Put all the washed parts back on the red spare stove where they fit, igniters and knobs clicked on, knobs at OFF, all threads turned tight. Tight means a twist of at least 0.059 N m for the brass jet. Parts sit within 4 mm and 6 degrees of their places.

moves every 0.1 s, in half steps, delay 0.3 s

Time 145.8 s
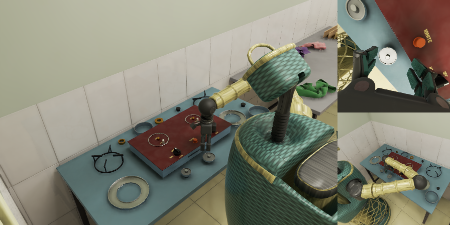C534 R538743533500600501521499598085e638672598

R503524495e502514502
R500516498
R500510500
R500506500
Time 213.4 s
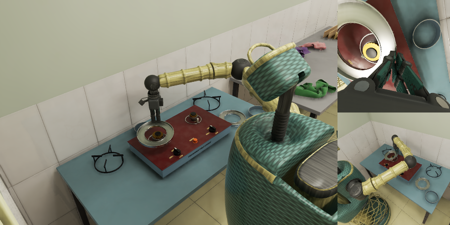C534 R469726575500600499502501600005e588664593

R500542500e498522502
R500536498e500520502
R500522498
R500512500
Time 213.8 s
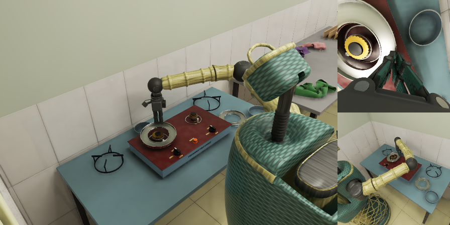C534 R472735581500600500502500600005e591668594

R500506500
R500506498
R500504498
hold
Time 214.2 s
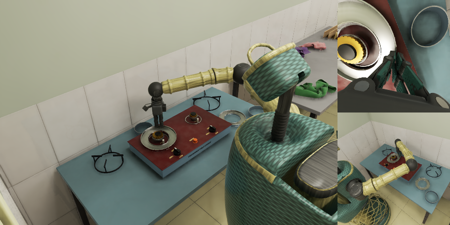C534 R472741581500600500502500600005e591671594

R500500500
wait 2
R500500498
R501500496
R501502494
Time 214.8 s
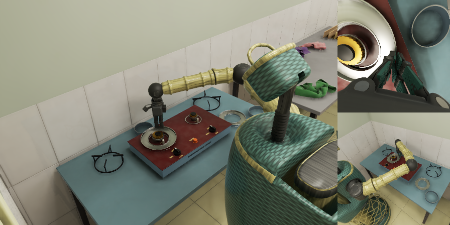C534 R472742581500600500502500600005e591671594

R499504496
R500508498
R500508500
R500508500
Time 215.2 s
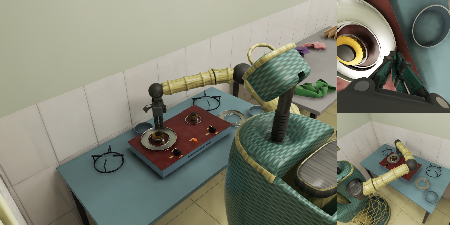C534 R472742580500600500502500600005e591671594

R500508500
R500510500
hold
hold
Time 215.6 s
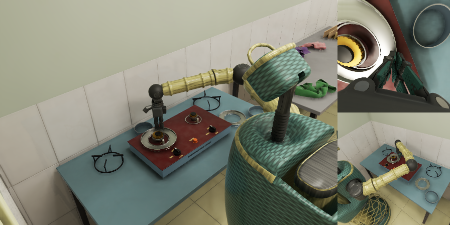C534 R472744580500600499502501600005e591672594

hold
R500502498
R500498498
R500496498e498504500
R500498500
R500502502
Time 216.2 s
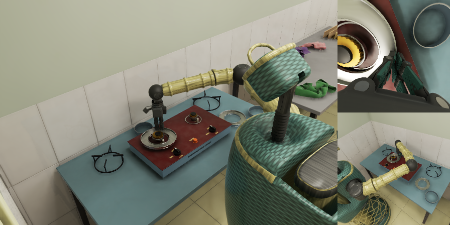C534 R472744580500600499502501600005e591672594

R500506502
R500508500
hold
hold
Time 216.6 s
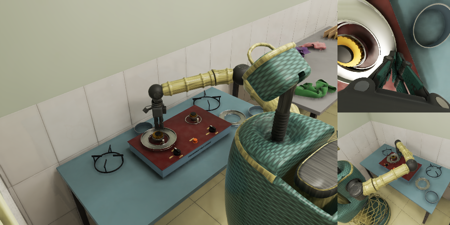C534 R472744580500600499502501600005e590672594

hold
R500502500
R500498500
R500496500
hold
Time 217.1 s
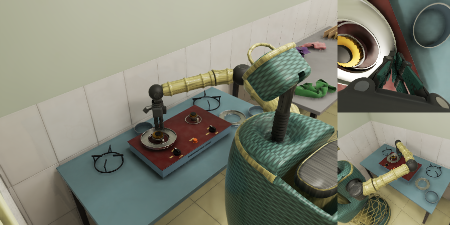C534 R472744580500600499502501600005e591673594

R498502502
R498506502
R500508500
hold
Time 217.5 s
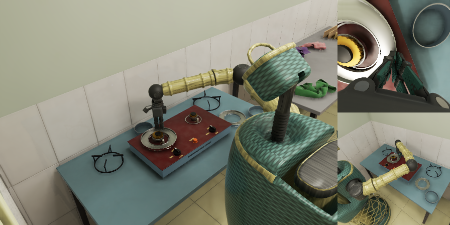C534 R472744580500600500502500600005e591672594

R500504498502500498500
hold
hold
R500502500
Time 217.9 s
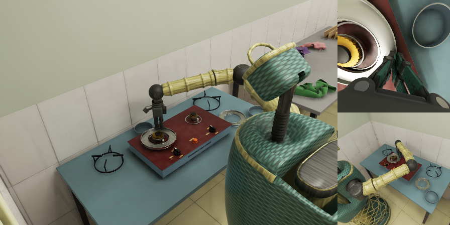C534 R472744581500600499502501600005e591672594

R500498500
R500496500
hold
R498500500
R498504502
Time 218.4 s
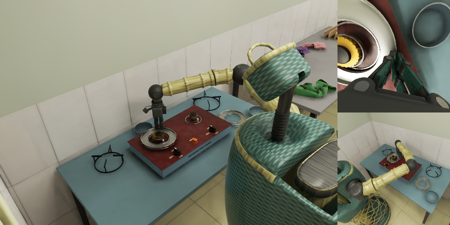C534 R472744581500600500502500600005e590672594

R500506500
R500504500
hold
hold
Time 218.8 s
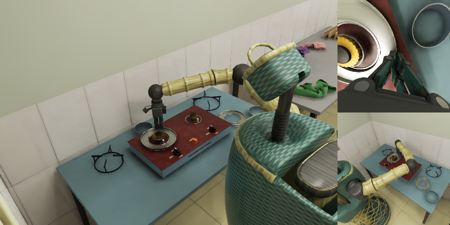C534 R471744581500600500502500600005e590672594

hold
R500498500
R498496498e500506500
R496496499
R496502499
R498506498
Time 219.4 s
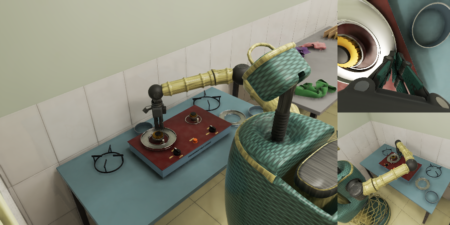C534 R472744581500600500502500600005e590672594

R500506498
hold
hold
R500502500500500502510
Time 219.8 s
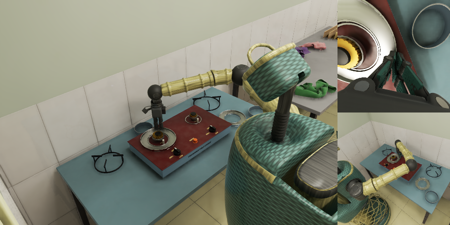C534 R471744581501600500502500600005e589673594

R500500500500500502508
hold
hold
hold
hold
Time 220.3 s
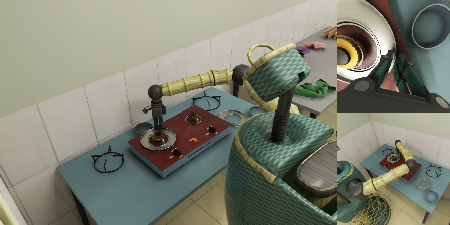C534 R471745581500600500502500600014e590673594

hold
R500492500
R500482498
R500462498
R500442498e500476498
R500420500e504468497
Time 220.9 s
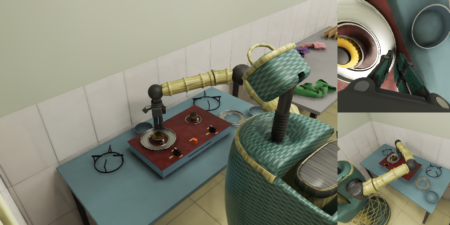C534 R471744581500600500502500600014e590672594

R504410501e508462497
R515416508
R532438516500500498514
R557468530e554486509
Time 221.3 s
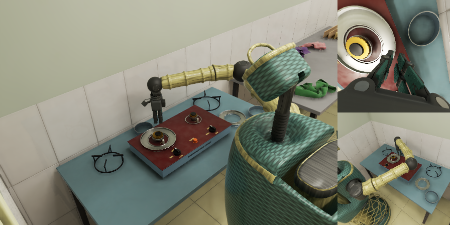C534 R471730581500600500502500600014e591667594

R574494540e575504514
R588512548e591514516
R596520549e597514513
R598524551e598516509
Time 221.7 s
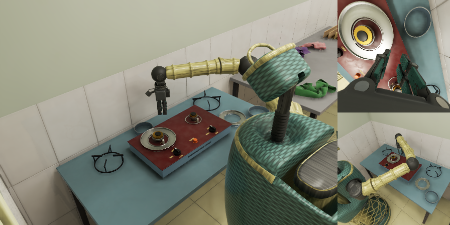C534 R480719586500600500502500600028e598660594

R598526553e600518504
R598524553e597518501
R600524551e594516497
R600524551e594518493
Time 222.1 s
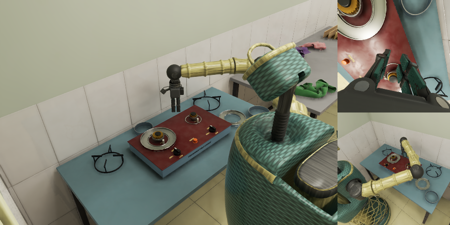C534 R500723597500600500502500600028e618663597

R598524551e589516490
R596524551e587514486
R598522551e584512482
R598522551e582514481
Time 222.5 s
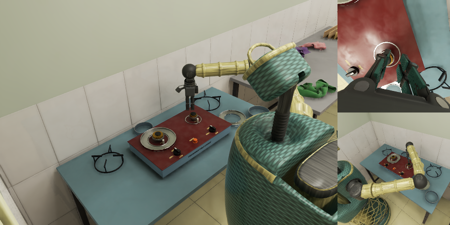C534 R522729609500600500502500600028e639667597

R598522551e580518479
R598524551e574516478
R598526551e569518476
R598524551e567518475
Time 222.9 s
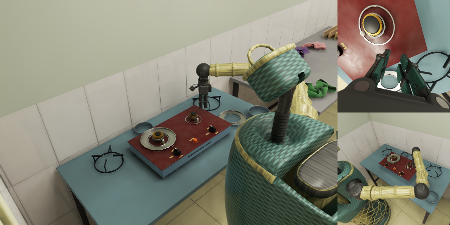C534 R543734621500600500502500600028e658671594

R598524551
R598522553
R596522551
R589526546e547514475
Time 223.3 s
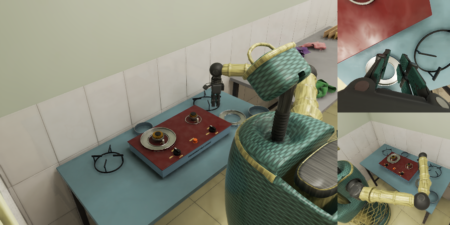C534 R564739632500600500502500600028e674674589

R580530541e539516478
R561538532e530520484
R539542521e515516492
R519544507
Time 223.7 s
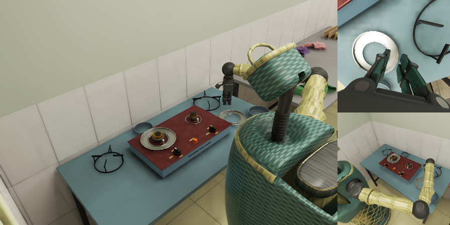C534 R584745644500600500502500600028e686676583

R506540501
R498524498
R498512498
R500508498
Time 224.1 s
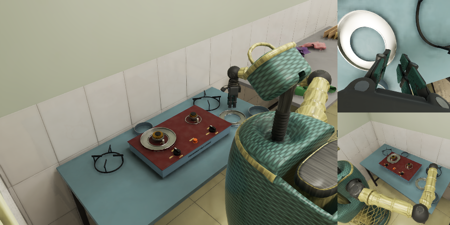C534 R591755648500600500502500600028e690680581

R500506498
R500504498
hold
hold
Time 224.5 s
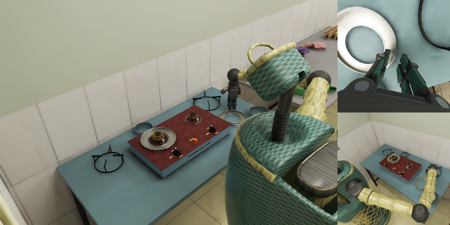C534 R591758648500600500502500600028e690681581

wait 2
R496504501
R494510499
R494518499
R494524499
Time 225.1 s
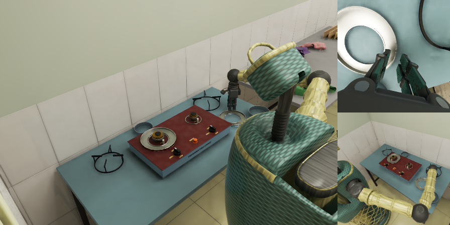C534 R591758648500600500502500600028e690681581

R496520499
R498510498
R498502498
hold
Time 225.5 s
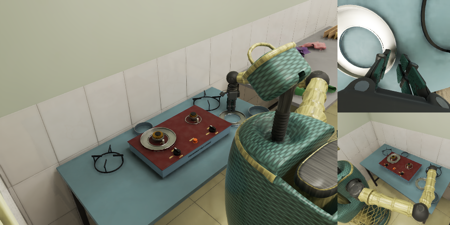C534 R590763648500600500502500600028e688681582

R500500498500500500472
hold
hold
hold
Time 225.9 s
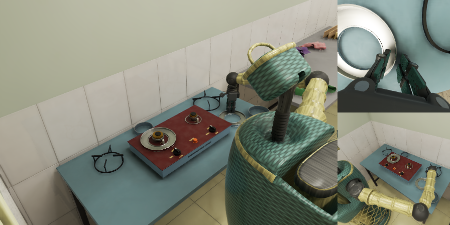C534 R590764648500600500502500600028e688682582

hold
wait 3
R498490500
R498480500
R500458498
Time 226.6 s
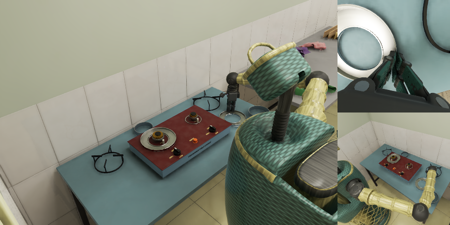C534 R590764648500600500502500600005e688682582

R500436498
R498414498e507484495
R496404499e504486497
R485406494
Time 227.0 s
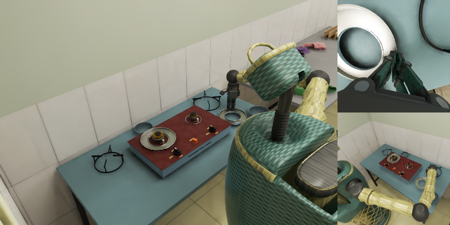C534 R590758648500600500502500600004e689681582

R470416488
R443438480
R421456473
R405472467e442488530
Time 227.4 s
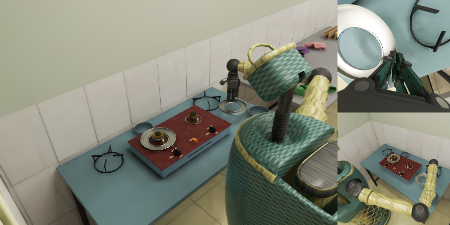C534 R588739647500600500502500600004e690677581

R396478462e436490531
R392482461e428490532
R392480463
R392480463
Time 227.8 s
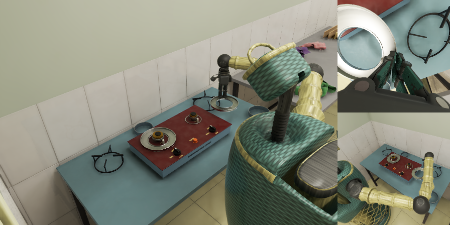C534 R571730641501600500502500600004e680672586

R394480462e419484525
R394482460e416492524
R398486464
R413494470
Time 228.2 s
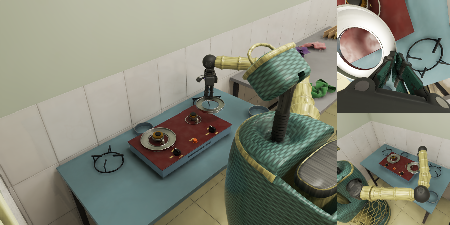C534 R548726632501600500502500600004e664669592

R434508475
R459526483e471510506
R481540493e486520504
R494550499e498524502
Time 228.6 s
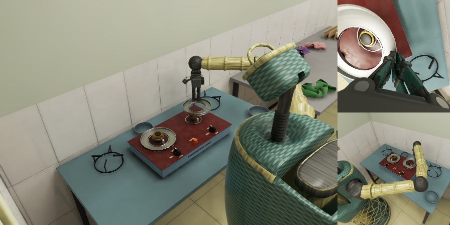C534 R528724625501600500502500600004e646666596

R498552500e502522502
R500544498e504518501
R500538498e500518502
R500524498
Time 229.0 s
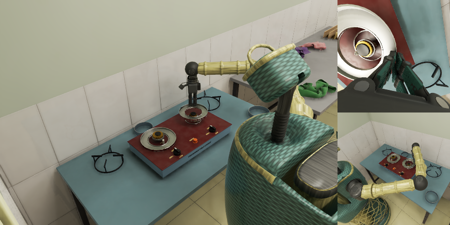C534 R524733623500600500502500600004e641669597

R500514498
R500506498
R500504498
hold
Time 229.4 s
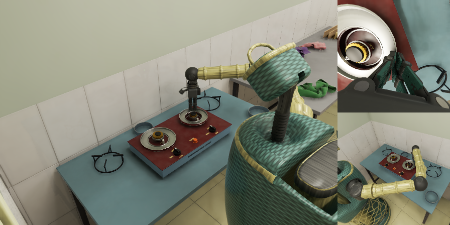C534 R524741623501600500502500600004e641673598

R498502500
hold
hold
hold
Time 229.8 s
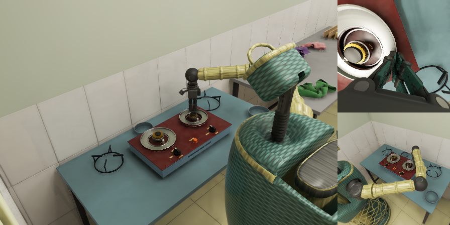C534 R524742623500600500502500600004e641673598

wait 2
R500500498
R500502498
R500506498
R500508498
R498508500
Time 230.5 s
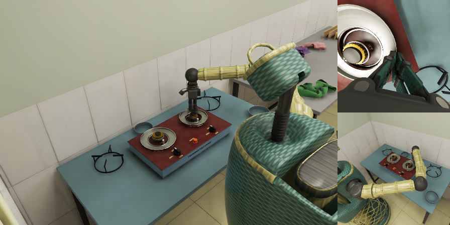C534 R524742623500600500502500600004e641673598

R498506500
R500508498
R500508498
hold
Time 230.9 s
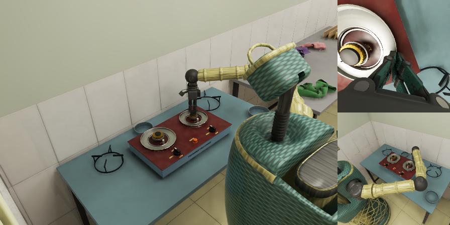C534 R524744623500600500502500600004e641674598

hold
R500500500500500500510
R500498500500500500509
hold
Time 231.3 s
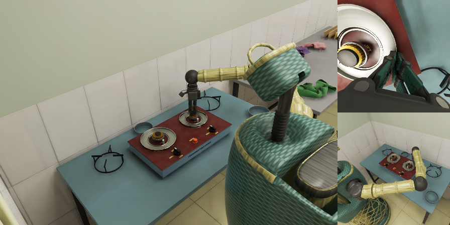C534 R524745623500600500502500600004e640674598

R500498498
hold
hold
hold
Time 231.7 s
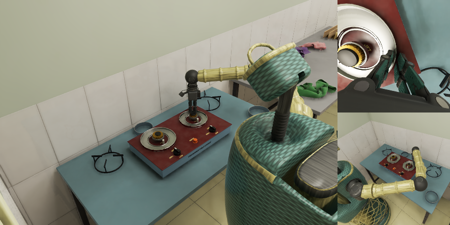C534 R524745623500600500502500600015e641674598

hold
R500492498
R502484500
R508470501500498500500
R519462503500494500500e523490495
R542464508500490500500e541496492
R564472513500486500513e563496487
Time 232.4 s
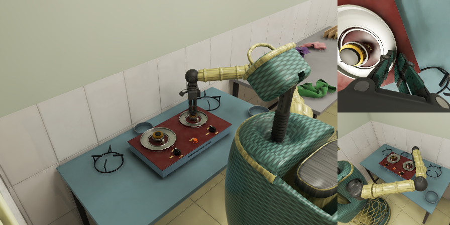C534 R524743623500600500502500600015e641673598

R587486518500480500500e576502483
R602504520500476500500e588510478
R608512523500474500500e589510473
R612512525500472500500e591512469
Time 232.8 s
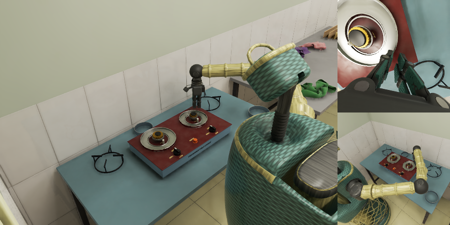C534 R533736625500600500495500600020e649671596

R612510523500474500500e590512465
R612512523500474498500e584514464
R608512523500474498500
R610510523500474500500
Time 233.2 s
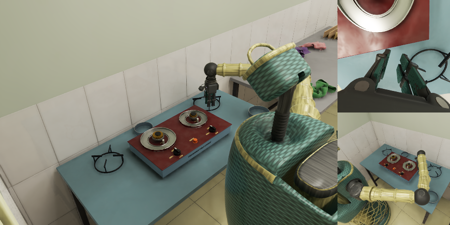C534 R555738631500600500476500597028e669674591

R610510523500474500500
R610510521500474498500
R608512521500474498500e565516457
R610512523500474498500e562518455
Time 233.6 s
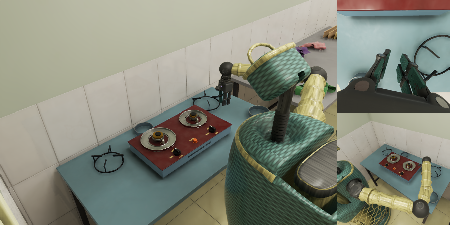C534 R579741636499600500457500590028e687676583

R610514523500474500500
R604514522500476500500
R583520517500480498500
R562528514502484498500
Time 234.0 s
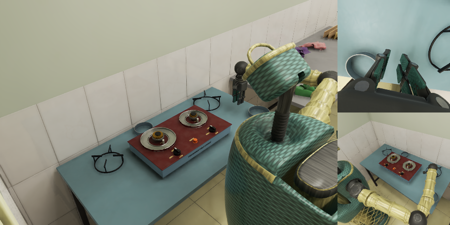C534 R603743642500600500440500580028e702679573

R537534507502490498500
R518532501
R504520497500498500500
R497510496
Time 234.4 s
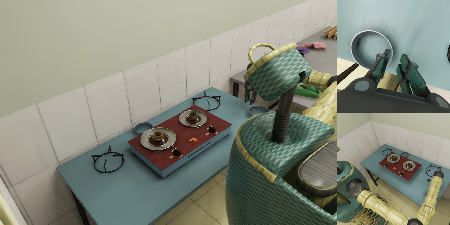C534 R622748647500600500428500570028e711681566

R495506497
R495504497
R495502497
hold
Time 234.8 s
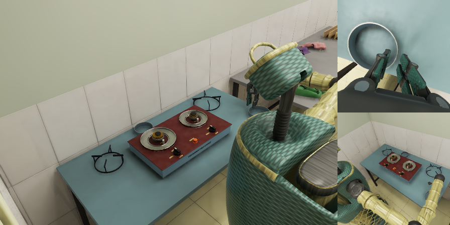C534 R625754647500600499427500568028e712682565

R498500498
hold
hold
R498510498
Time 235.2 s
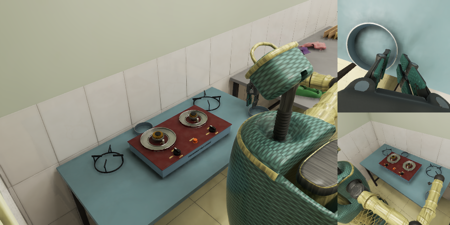C534 R625754647500600500427500568028e712682565

R496520501
R494528501
R496532501
R500528500
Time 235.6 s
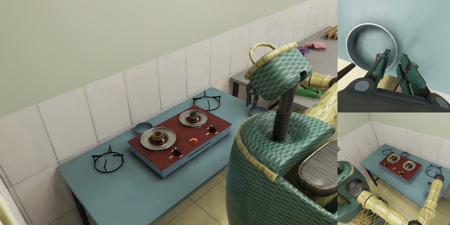C534 R624755647500600500427500568028e712682566

R502518502
R502508502
R500502500
hold
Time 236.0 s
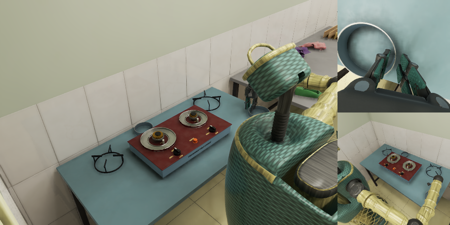C534 R623761647500600500427500568028e710682567

R497496496502500500472
hold
hold
R496498499
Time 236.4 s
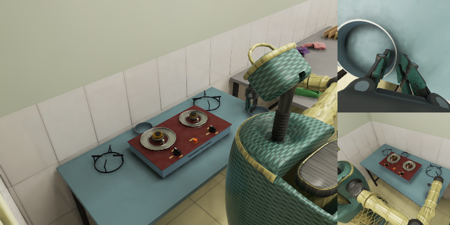C534 R624762647500600499427500568028e710682567

hold
R498498498
hold
hold
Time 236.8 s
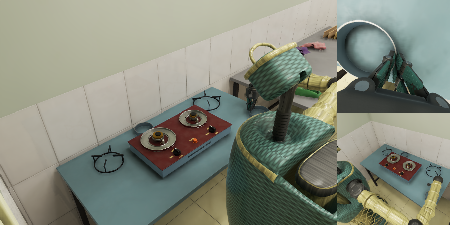C534 R624762647500600500427500568007e710682566

hold
R500494498
R500484498
R500466498
R498446498
R498424498
